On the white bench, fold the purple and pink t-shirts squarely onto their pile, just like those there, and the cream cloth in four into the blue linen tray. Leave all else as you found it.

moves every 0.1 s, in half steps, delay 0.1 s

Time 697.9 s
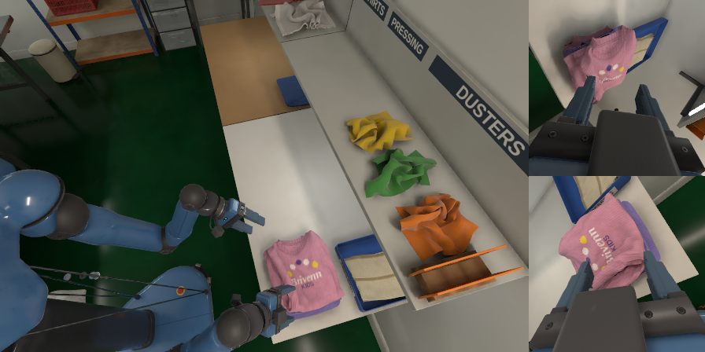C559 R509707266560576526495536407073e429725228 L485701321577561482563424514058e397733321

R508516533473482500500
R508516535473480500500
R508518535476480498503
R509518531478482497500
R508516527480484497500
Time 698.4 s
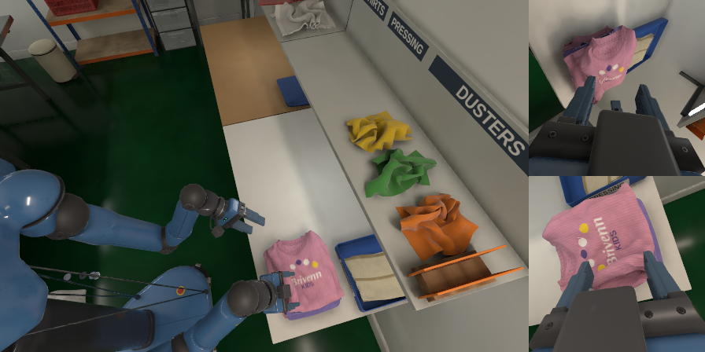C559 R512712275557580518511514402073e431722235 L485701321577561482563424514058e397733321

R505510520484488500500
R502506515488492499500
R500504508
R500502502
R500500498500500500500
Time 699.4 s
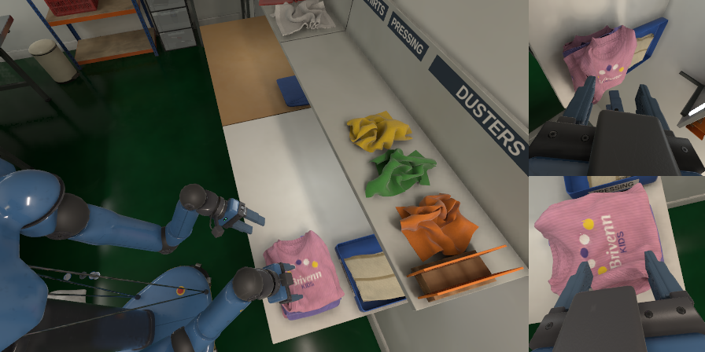C559 R514715280556582512521500402076e431720238 L485701321577561482563424514058e397733321

R516520504
R514522503
R510522502
R504522501
R496524499
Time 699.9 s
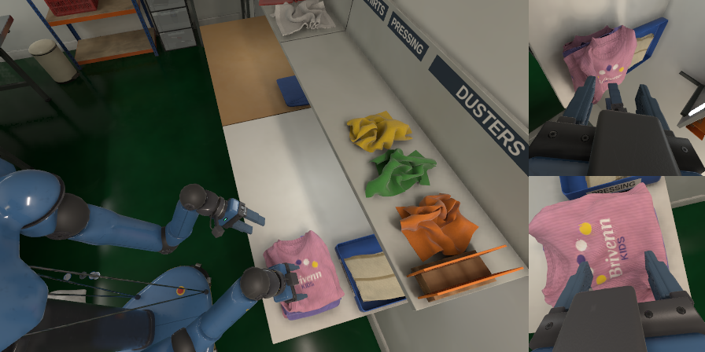C559 R518721281556582512521500402076e432720238 L485701321577561482563424514058e397733321

R492522498
R488516497
R484510496
R483504496
R481498495
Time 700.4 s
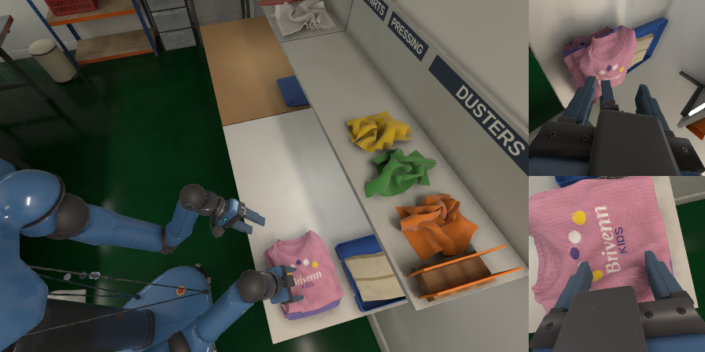C559 R515726280556582512521500402076e428723236 L485701321577561482563424514058e397733321

R477500494
R475500494
R473500493
R473500493
R473500493
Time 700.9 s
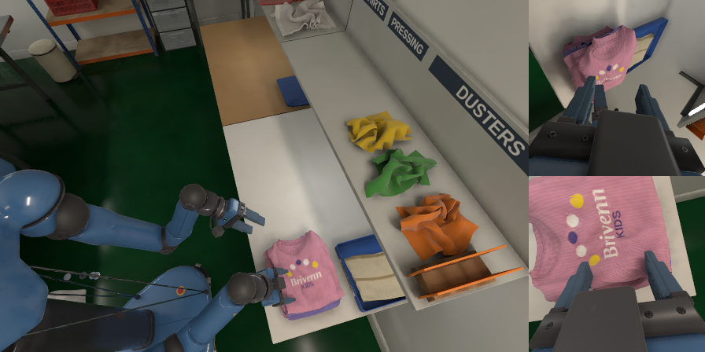C559 R508726279556582513521500402076e424726234 L485701321577561482563424514058e397733321

R479500495
R484500498
hold
R496500499
hold
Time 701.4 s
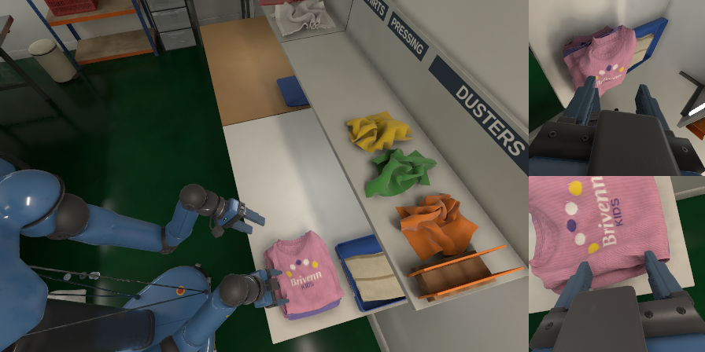C559 R504726278556582512521500402076e421728233 L485701321577561482563424514058e397733321

hold
R494502499
R484504496
R475504494
R471502493
R469496492501500496500
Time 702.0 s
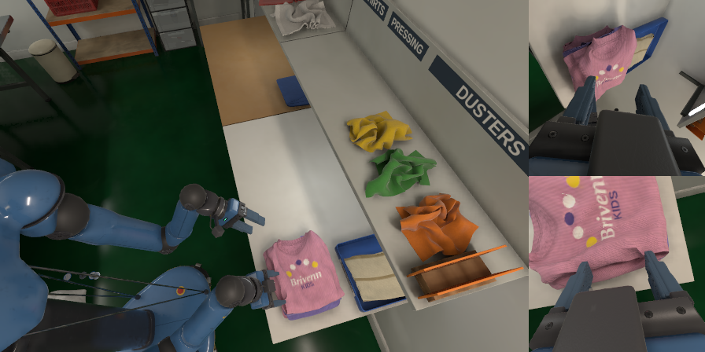C559 R501727277556582512521500402076e418729232 L485701321577561482563424514058e397733321

R469490492501500494500
R475482494502500492500
R483476496502500490500
R487470495502500490500
R489466495500500490500
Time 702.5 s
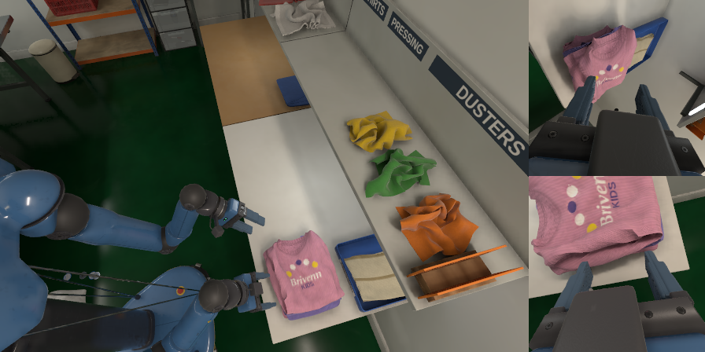C559 R494724276560579514521500402076e413732230 L485701321577561482563424514058e397733321

R493464496500500490500
R497464495502500490500
R499464496502500490500
R499464496502500490500
R500468498502500492500
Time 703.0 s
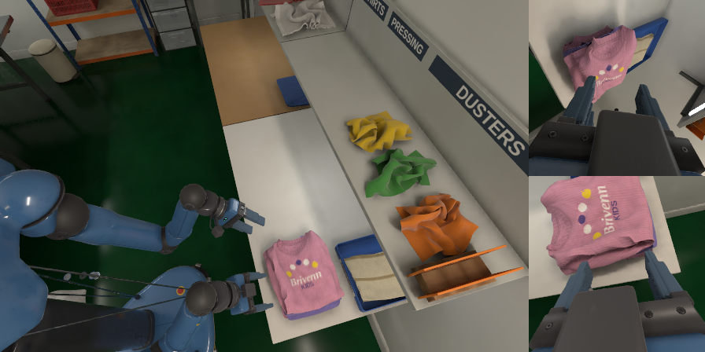C559 R492714274568571515522500402076e412732230 L485701321577561482563424514058e397733321

R500472498501500494500
R500476498501500494500
R500482498
hold
hold
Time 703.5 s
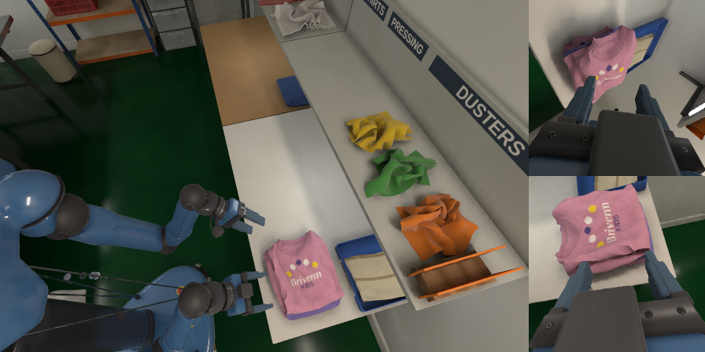C559 R492706274572567516522500402076e414731232 L485701321577561482563424514058e397733321

R500500500
hold
hold
hold
hold
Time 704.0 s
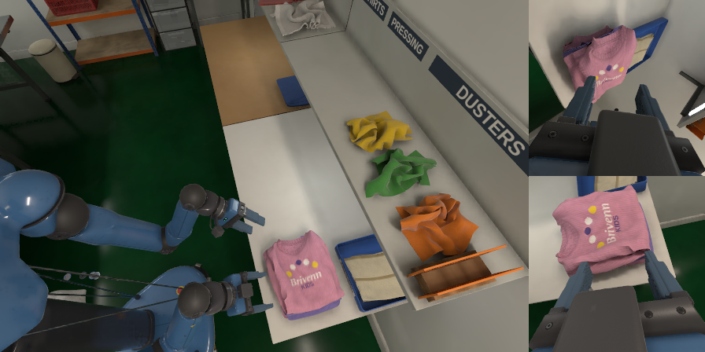C559 R492706274572567516522500402076e414731232 L485701321577561482563424514058e397733321

hold
hold
hold
hold
hold
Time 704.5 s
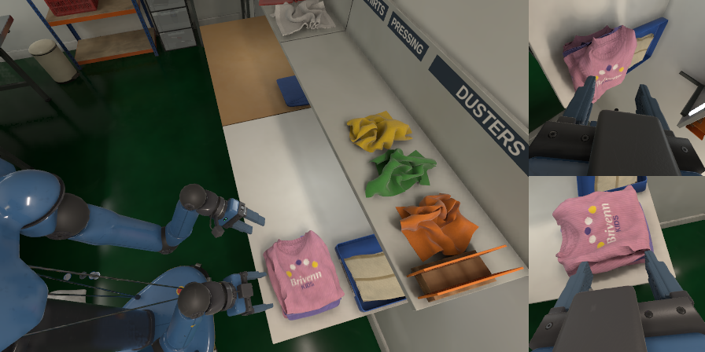C559 R492706274572567516522500402076e414731232 L485701321577561482563424514058e397733321

done
